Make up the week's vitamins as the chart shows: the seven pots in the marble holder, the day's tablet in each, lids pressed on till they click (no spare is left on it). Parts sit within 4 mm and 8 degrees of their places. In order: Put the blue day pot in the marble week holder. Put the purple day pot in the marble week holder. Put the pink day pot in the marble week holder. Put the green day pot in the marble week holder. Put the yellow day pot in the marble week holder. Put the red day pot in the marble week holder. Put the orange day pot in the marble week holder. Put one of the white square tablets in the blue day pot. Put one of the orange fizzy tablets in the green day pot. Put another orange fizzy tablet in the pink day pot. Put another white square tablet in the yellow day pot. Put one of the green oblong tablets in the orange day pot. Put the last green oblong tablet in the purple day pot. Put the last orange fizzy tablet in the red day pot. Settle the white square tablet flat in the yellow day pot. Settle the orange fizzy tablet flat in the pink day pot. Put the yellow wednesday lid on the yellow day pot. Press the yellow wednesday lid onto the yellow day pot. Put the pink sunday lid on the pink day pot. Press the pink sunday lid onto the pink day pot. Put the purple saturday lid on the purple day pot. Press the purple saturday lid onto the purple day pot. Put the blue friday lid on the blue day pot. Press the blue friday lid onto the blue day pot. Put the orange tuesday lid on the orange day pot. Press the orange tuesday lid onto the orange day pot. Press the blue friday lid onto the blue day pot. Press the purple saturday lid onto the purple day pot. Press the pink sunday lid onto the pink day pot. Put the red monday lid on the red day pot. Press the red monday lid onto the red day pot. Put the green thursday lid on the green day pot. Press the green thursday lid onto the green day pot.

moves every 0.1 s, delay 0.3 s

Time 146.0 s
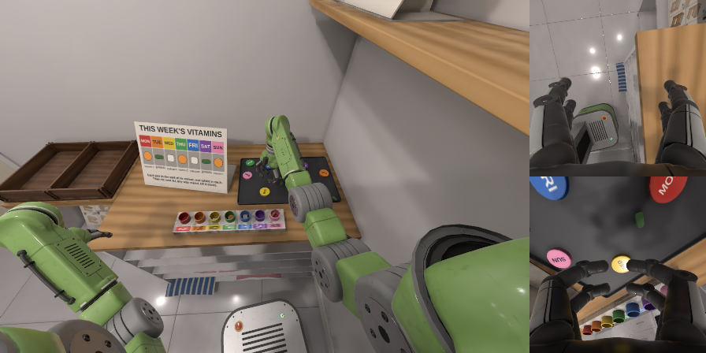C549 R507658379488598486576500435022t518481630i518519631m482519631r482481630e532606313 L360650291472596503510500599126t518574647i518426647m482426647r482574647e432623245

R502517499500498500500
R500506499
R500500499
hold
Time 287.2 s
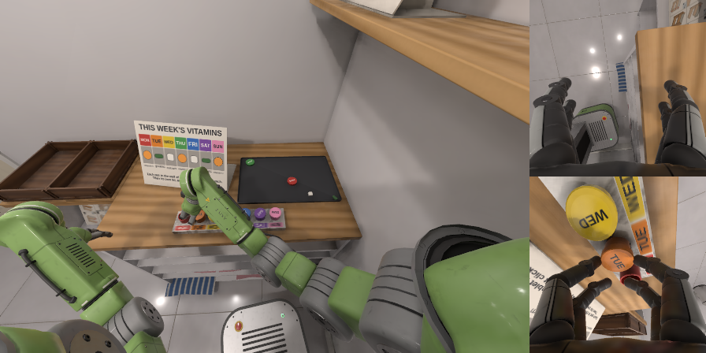C549 R430660336467593514465501406043t518471647i518529647m482517644r482483644e507631282 L360650291472596503510500599126t518574647i518426647m482426647r482574647e431623246

Rt500509498i500488497m500501500r500499500
Rt500508498m500502500r500498500
Rt500506498i500492498
Rt500502500i500497500m500500501r500501500
Rt500499500i500501500m500499500r500501500
Rt500499500i500501500m500500499r500499500
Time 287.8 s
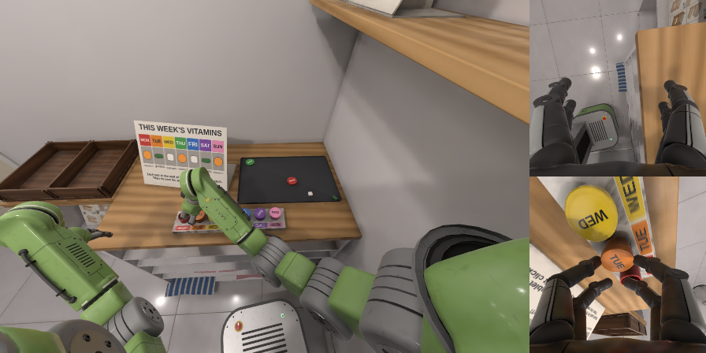C549 R430661336467593513465501406043t518470647i518529647m482517644r482483644e507631282 L360650291472596503510500599126t518574647i518426647m482426647r482574647e431624246

Rt500499500i500502500m500501500r500498500
Rt500498500i500503500m500503500r500497500
Rt500495500i500506500m500509501r500492501
Rt500492500i500508500m500517502r500484502
Rt500495500i500505500m500516502r500484502
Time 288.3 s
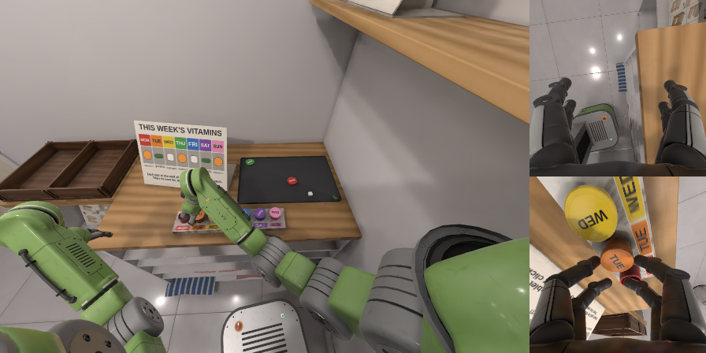C549 R430661336467593513465501406046t518468647i518531647m482517644r482483644e507631282 L360650291472596503510500599126t518574647i518426647m482426647r482574647e431624246

Rt500499500i500501500m500512502
Rr500494501
hold
R501497499
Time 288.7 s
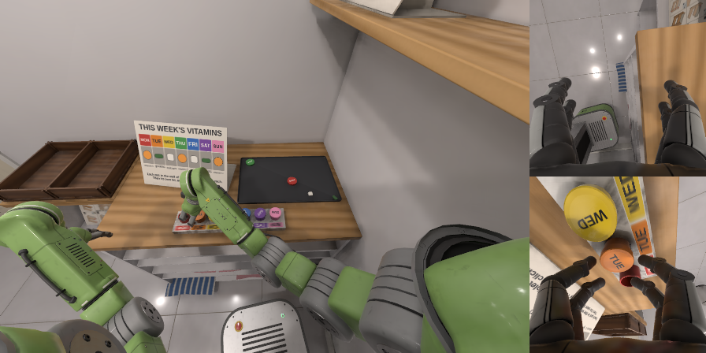C549 R430661336467593513465501406058t518462647i518537647m482528645r482472646e507631282 L360650291472596503510500599126t518574647i518426647m482426647r482574647e431623246

R503487499m500501500
R507478499
R523477500500498500500
R540484501499497500500
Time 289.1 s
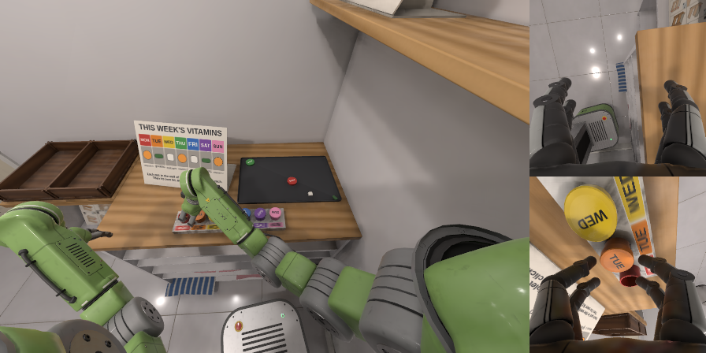C549 R430661336467593513465501406058t518463647i518537647m482536647r482464647e507631282 L360650291472596503510500599126t518574647i518426647m482426647r482574647e431624246

R552492501499496500500
R557497501500496500500
R559500501500496499500
R558501501500496499500
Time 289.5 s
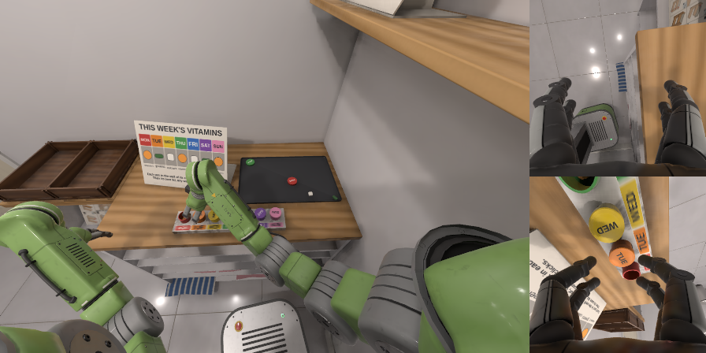C549 R439653337466593513467501406058t518463647i518537647m482537647r482464647e511631283 L360650291473596503510500599126t518574647i518426647m482426647r482574647e432624246

R555504501499495499500
R548508501499495499500
R533517501500497499500
R517523500
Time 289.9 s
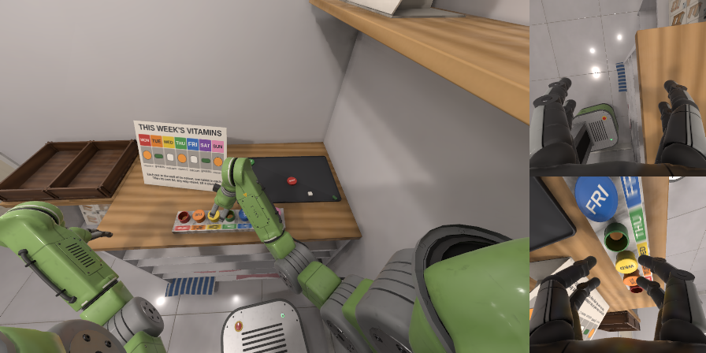C549 R462652337465593511473501404058t518463647i518537647m482537647r482464647e524635279 L360650291472596503510500599126t518574647i518426647m482426647r482574647e431623246

R506518500500499499500
R502509499
R501503499
R501501499
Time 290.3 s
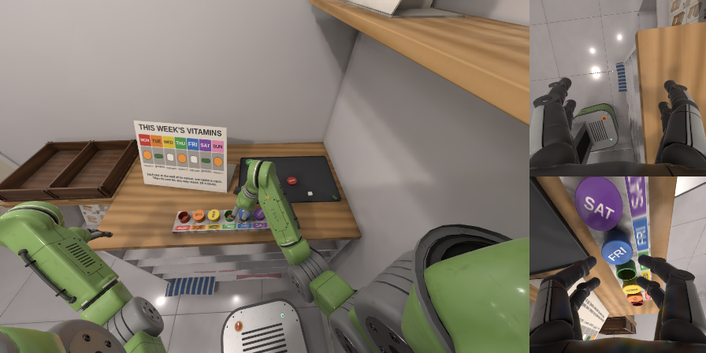C549 R476658338465593509477501403058t518463647i518537647m482537647r482464647e532639275 L360650291472596503510500599126t518574647i518426647m482426647r482574647e431624246

hold
hold
hold
hold
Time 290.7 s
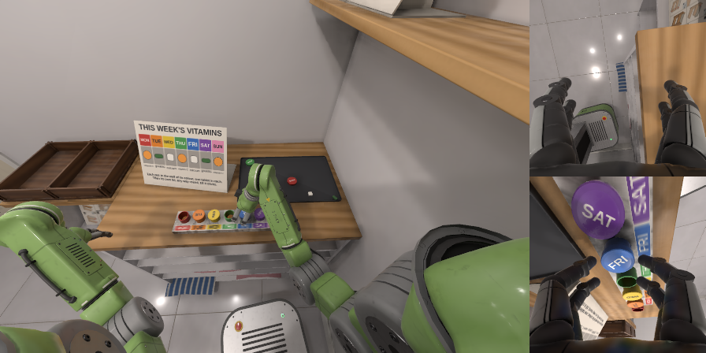C549 R476661338465593509478501403058t518463647i518537647m482537647r482464647e532640274 L360650291472596503510500599126t518574647i518426647m482426647r482574647e431624246

R500500500
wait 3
Rt500506500i500494500m500494500r500506500
Rt500512500i500489500m500489500r500511500
Rt500504499i500495499m500494499r500506499
R501499499t500502500i500499500m500499500r500501500
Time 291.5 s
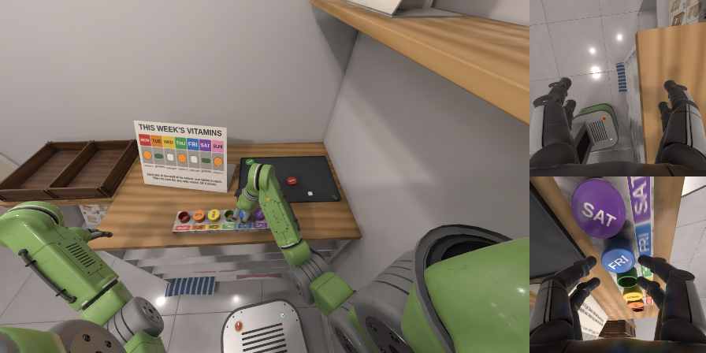C549 R476661338465593509478501403058t518463647i518537647m482537647r482464647e532640274 L360650291472596503510500599126t518574647i518426647m482426647r482574647e431624246

Rm500496500r500503500
Rt500506499i500493499m500494499r500506499
Rt500510497i500486497m500487497r500513497
Rt500514496i500481495m500484495r500517495
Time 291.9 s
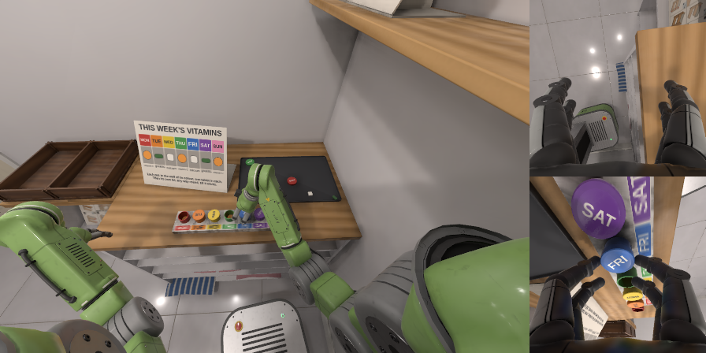C549 R476661338465593509478501403047t518469647i518531647m482529646r482471646e532640274 L360650291472596503510500599126t518574647i518426647m482426647r482574647e431624246

R501498499r500513496
R501497499t500513497i500480495m500492498r500508498
R501495499i500481496m500497500
R501493499t500511498i500483496m500501501r500499501
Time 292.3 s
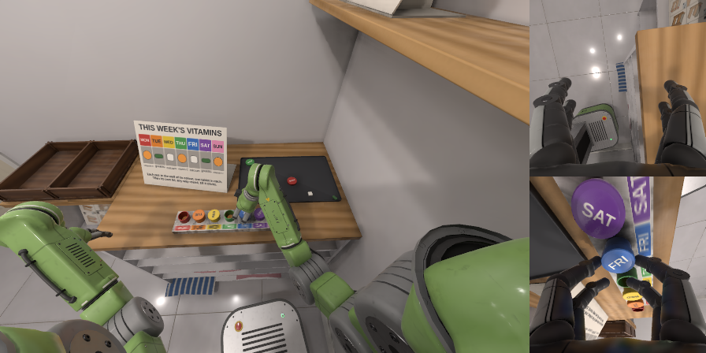C549 R476661338465593509478501403043t518472646i518530647m482518644r482482644e532640274 L360650291472596503510500599126t518574647i518426647m482426647r482574647e431624246

R501493499t500510498i500486497m500504502r500496502
R501495499t500508498i500489497m500507502r500493502
Rt500506498i500491498m500508502r500492502
Rt500505499i500493499m500508502r500492502
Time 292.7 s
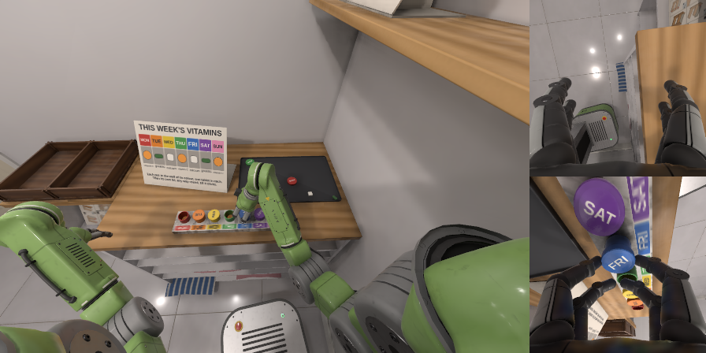C549 R476659338465593509478501403042t518472647i518530647m482511642r482489642e532639275 L360650291472596503510500599126t518574647i518426647m482426647r482574647e431624246

Ri500492499m500504501r500496501
Rt500509498i500487497m500497499r500503499
Rt500512497i500482495m500491497r500508497
Rr500508497
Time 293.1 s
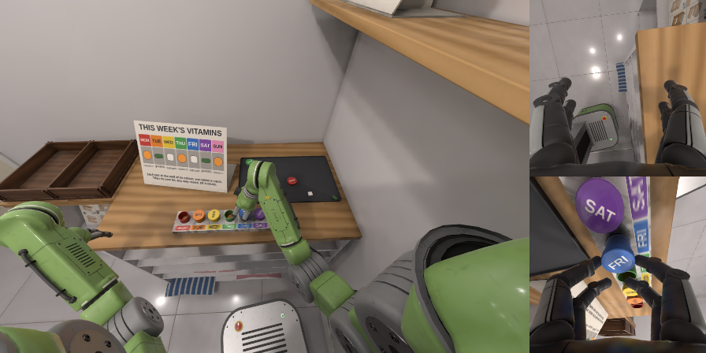C549 R476658338465593509478501403043t518471647i518530647m482519645r482481645e532639275 L360650291472596503510500599126t518574647i518426647m482426647r482574647e431624246

Ri500483496m500496499r500505499
R501501499t500510498i500486497m500501501r500499501
R501503499t500509498i500488498m500504502r500496502
R501505499t500508498i500490498m500505502r500495502
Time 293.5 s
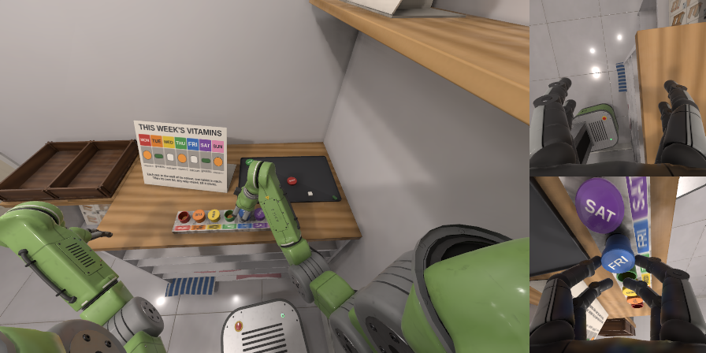C549 R476658338465593509478501403042t518471647i518530646m482514643r482486643e532639275 L360650291472596503510500599126t518574647i518426647m482426647r482574647e431624246

R501506499t500506498i500491498m500506501r500494501
R501505499t500505499i500492499m500505501r500495501
R501503499
Rt500509498i500487497m500498499r500503499
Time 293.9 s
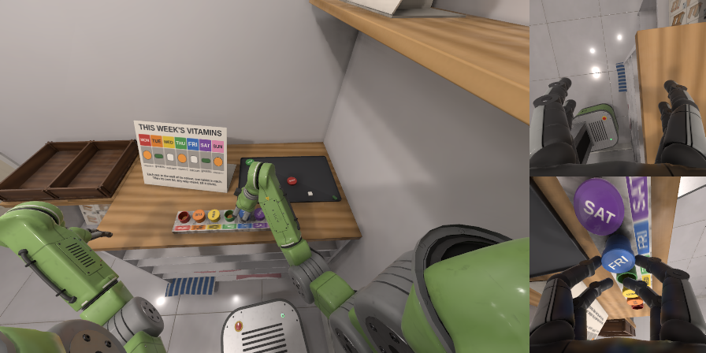C549 R476659338465593509478501403043t518472647i518530647m482516644r482484644e532639274 L360650291472596503510500599126t518574647i518426647m482426647r482574647e431624246

Rt500512497i500483496m500492498r500508498
hold
Rm500495499r500504499
Rt500509498i500486497m500501500r500499500
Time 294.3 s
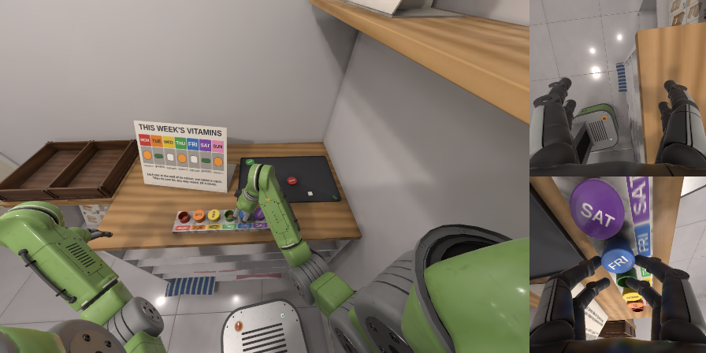C549 R476661337465593509478501403043t518471647i518530647m482520645r482480645e532640274 L360650291472596503510500599126t518574647i518426647m482426647r482574647e431624246

Rt500505499i500493499m500502500r500499500
Rt500501500i500499500m500501500
Rt500499500i500501500m500501500r500499500
Rt500498500i500501500m500502500r500498500
Rt500498500i500502500m500503501r500497501
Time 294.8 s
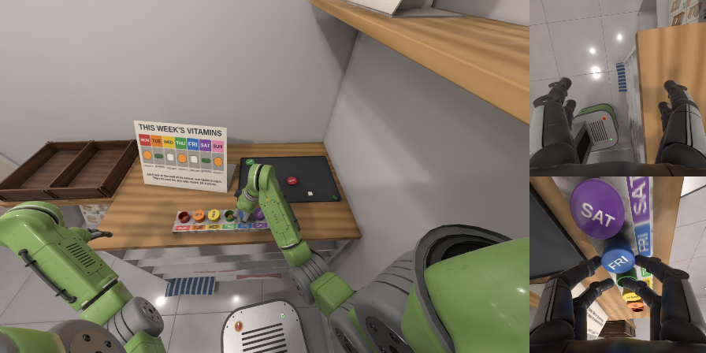C549 R476661337465593509478501403043t518471647i518531647m482515643r482486643e532640274 L360650291472596503510500599126t518574647i518426647m482426647r482574647e431624246

Rt500497500i500502500m500503501r500496501
Rt500493500i500508500m500515502r500485502
Rm500518502r500482502
Rt500497500i500504500m500516502r500484502
Ri500499500m500509501r500490501
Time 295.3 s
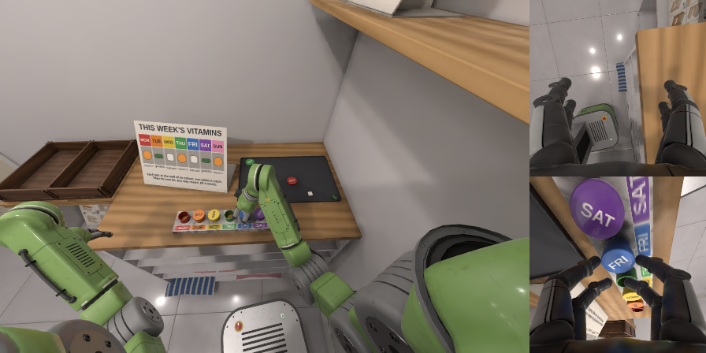C549 R476661338465593509478501403050t518468647i518533647m482518644r482482644e532640274 L360650291472596503510500599126t518574647i518426647m482426647r482574647e431624246

Ri500498499
Rm500502500
R502494499
R503485499
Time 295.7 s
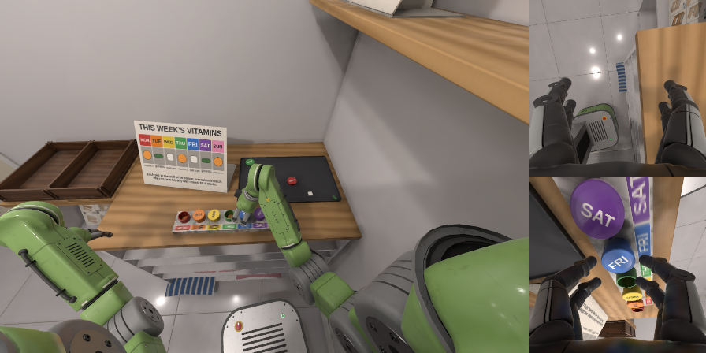C549 R476661338465593509478501403059t518463647i518538647m482535647r482465646e532640274 L360650291472596503510500599126t518574647i518426647m482426647r482574647e431624246

R510480500m500501500
R522480500
R531488501
R535500501
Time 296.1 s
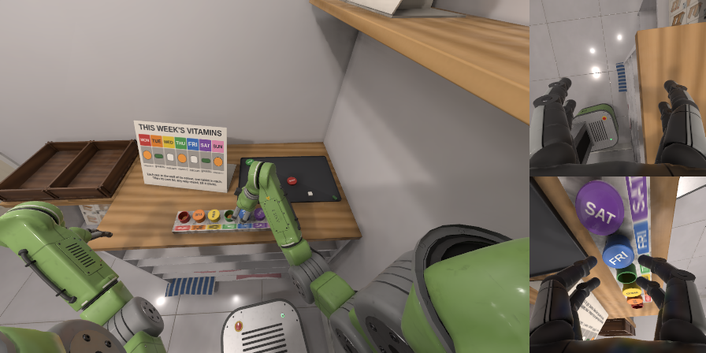C549 R477657337465593509478501402058t518463647i518537646m482536647r482464646e532639274 L360650291472596503510500599126t518574647i518426647m482426647r482574647e431624246

R529512500
R517519499
R507518500
R502512500
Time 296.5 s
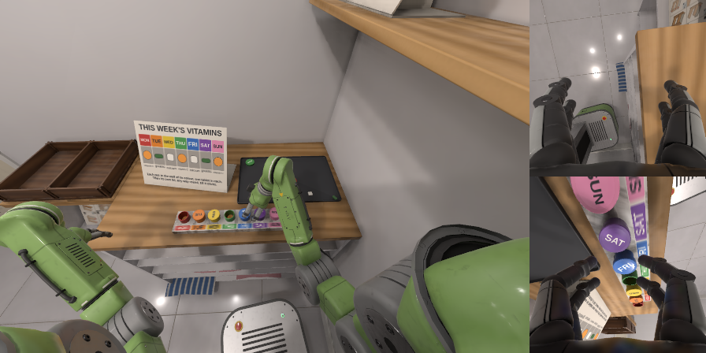C549 R489654338465593509478501403058t518463647i518537646m482537646r482464646e536637273 L360650291472596503510500599126t518574647i518426647m482426647r482574647e431624246

R500505499
hold
R501500499
hold
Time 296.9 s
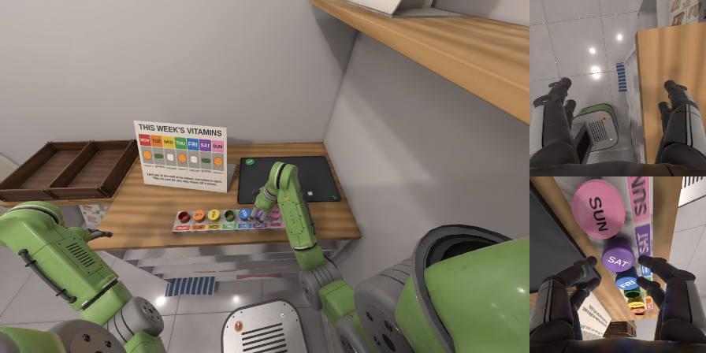C549 R492660338465593509478501402058t518463647i518537646m482537646r482464646e538640270 L360650291472596503510500599126t518574647i518426647m482426647r482574647e431624246

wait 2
Rt500506499i500495500m500494500r500505500
Rt500511499i500489500m500489500r500511500
Rt500503500i500496500m500496500r500505500
Rt500506499i500490498m500490498r500510498
Rt500510497i500485496m500486496r500514496
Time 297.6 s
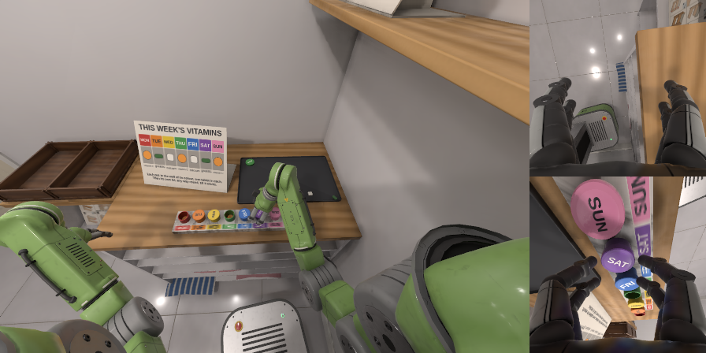C549 R492661338465593509478501403057t518463647i518537646m482537646r482464646e538640270 L360650291472596503510500599126t518574647i518426647m482426647r482574647e431624246

Rt500512497i500484496m500485496r500515496
R501498499t500514497i500483496m500488497r500512497
R501496499t500514497i500482496
R501495499499501500500
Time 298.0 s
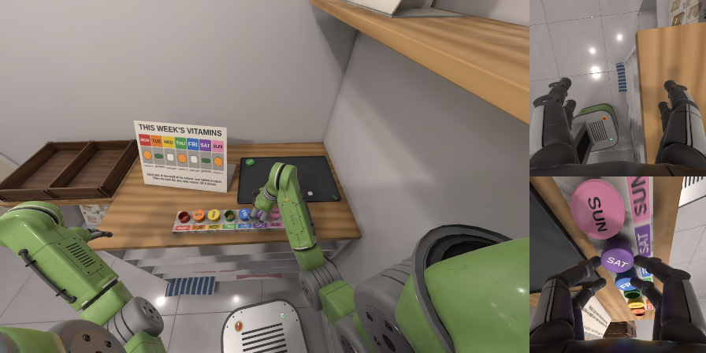C549 R492661338465593509478501403043t518470646i518530646m482524645r482476645e538640270 L360650291472596503510500599126t518574647i518426647m482426647r482574647e431624246

R501493499
R500493499t500511497i500482496m500501501r500499501
R500495499i500484496m500503501r500497501
Rt500509498i500486497m500504502r500496502
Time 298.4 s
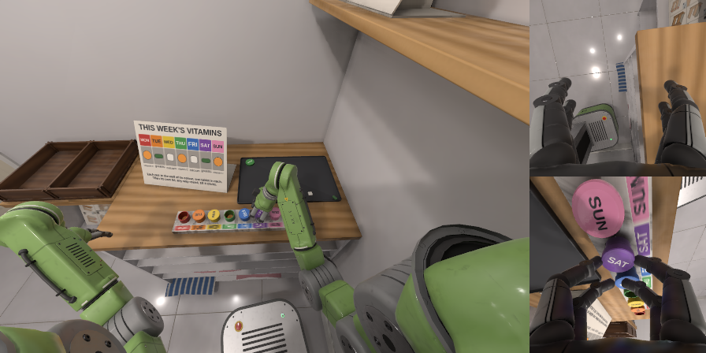C549 R492660338465593508477500403042t518472646i518530646m482513642r482488642e538640271 L360650291472596503510500599126t518574647i518426647m482426647r482574647e431624246

Ri500487497m500504501r500496501
Rr500497501
hold
Ri500486497r500500501
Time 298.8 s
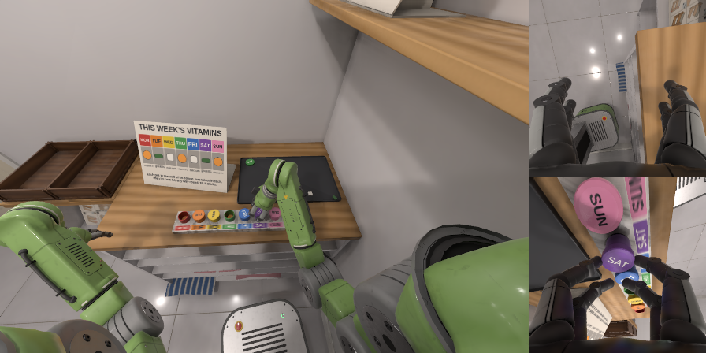C549 R492658338465593508477500403042t518472646i518530646m482514643r482486643e538639271 L360650291472596503510500599126t518574647i518426647m482426647r482574647e431624246

Rt500510498i500485497m500499500r500502500
Rt500511497m500498499r500502499
R501501499
R501503499t500510498i500486497m500499500
R501505499t500509498m500501501r500499501
R501508499r500498501
R501506499i500487498
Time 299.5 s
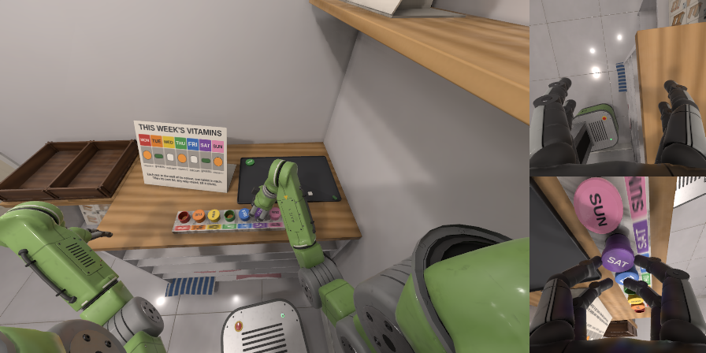C549 R492658338465593508477500403042t518472647i518530647m482516643r482485644e538639271 L360650291472596503510500599126t518574647i518426647m482426647r482574647e431624246

Ri500488497m500501500
R501500499t500509498m500502500r500499500
Rt500508498i500488497r500498500
hold
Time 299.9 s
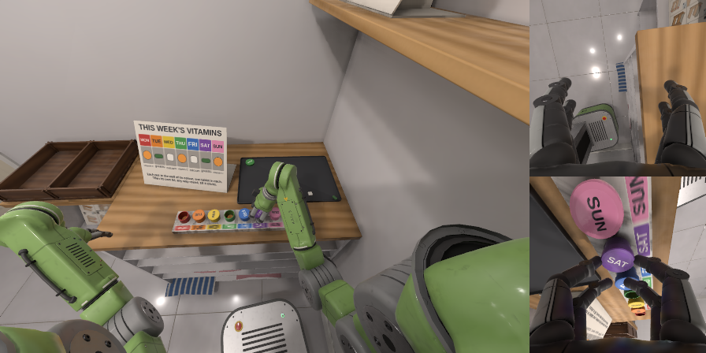C549 R492661338465593508477500403043t518471647i518530647m482516644r482484644e538640271 L360650291472596503510500599126t518574647i518426647m482426647r482574647e431624246

Rt500509498i500487497m500499500r500500499
Rt500511497i500485496m500497499r500503499
Rt500505499i500493499m500499500r500501500
Rt500499500i500500501m500501500r500499501
Ri500501500m500503501r500497501
Rt500498500i500501500m500504501r500497501
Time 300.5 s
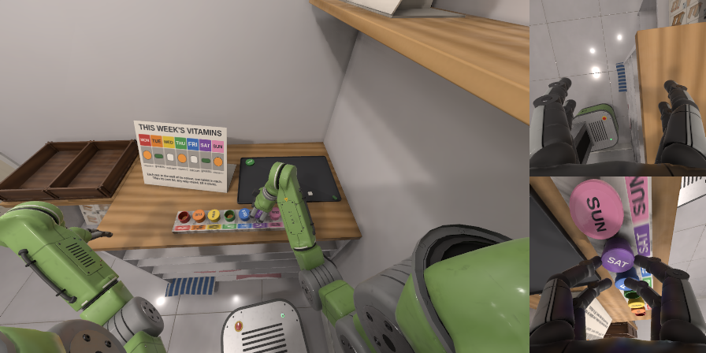C549 R492661338465593508477500403042t518471647i518530647m482517644r482483643e538640271 L360650291472596503510500599126t518574647i518426647m482426647r482574647e431624246

Rt500498500i500502499m500504500r500496500
Rt500497500i500502500m500504500r500496500
Rt500492500i500508500m500513501r500486501
Rt500495500i500506500m500514502r500486502
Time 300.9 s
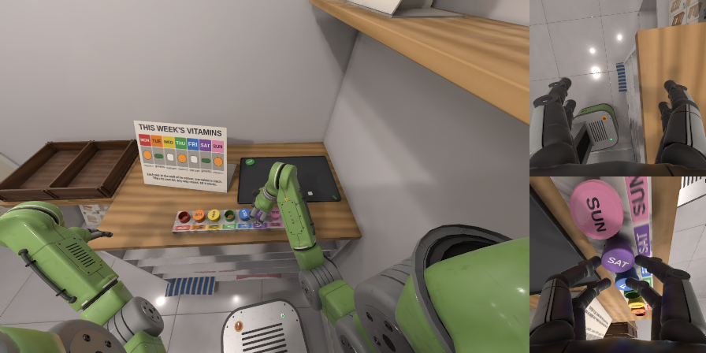C549 R492661338465593508477500403047t518469647i518532647m482519644r482481644e538640271 L360650291472596503510500599126t518574647i518426647m482426647r482574647e431624246

Ri500503500m500512502r500488502
Rm500507501r500493501
R501494499i500499500
R502485499
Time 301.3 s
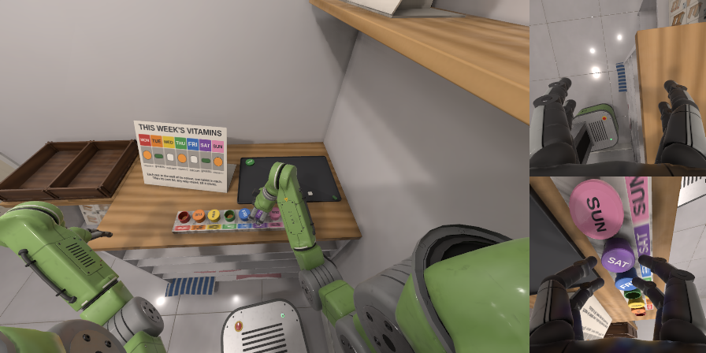C549 R492661338465593508477500403059t518463647i518538647m482532646r482468646e538640271 L360650291472596503510500599126t518574647i518426647m482426647r482574647e431624246

R509480500m500501500
R522480500r500499500
R532488501
R536500500
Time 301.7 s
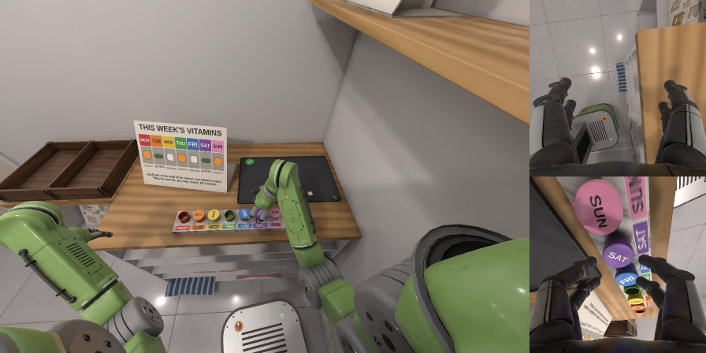C549 R492658338465593508477500403058t518463647i518538647m482536646r482464646e538639271 L360650291472596503510500599126t518574647i518426647m482426647r482574647e431624246

R529512500
R516519500
R506518500
R502512500
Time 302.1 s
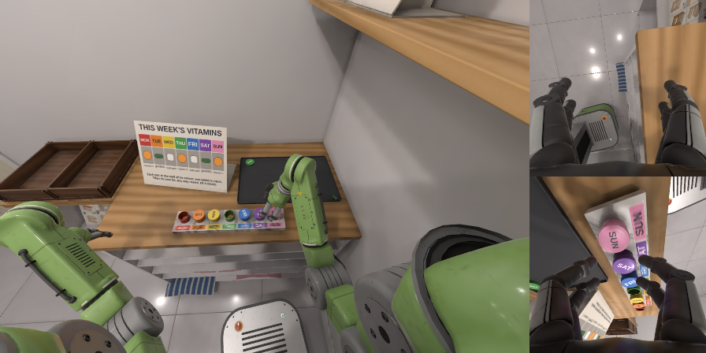C549 R505654338465593508477500403058t518463647i518538647m482536646r482463646e541636270 L360650291472596503510500599126t518574647i518426647m482426647r482574647e431624246

R501505499501500500500
hold
R501500499
hold
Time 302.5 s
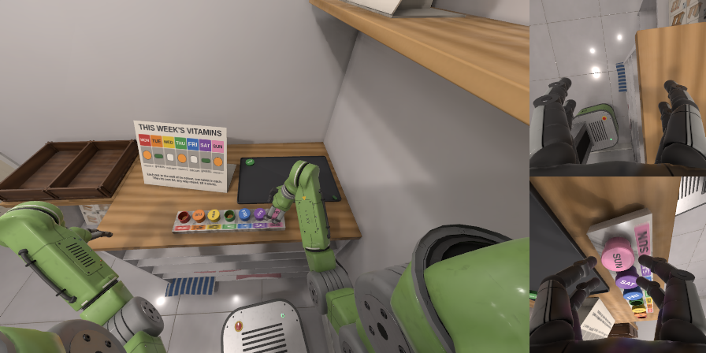C549 R507661339465593508477500403058t518463647i518538647m482536646r482463646e543639267 L360650291472596503510500599126t518574647i518426647m482426647r482574647e431624246

hold
Rt500503500i500497500m500497500r500503500
Rt500509500i500491500m500492500r500508500
Rt500502500i500498500m500498500r500502500
Rt500505499i500492499m500492499r500508499
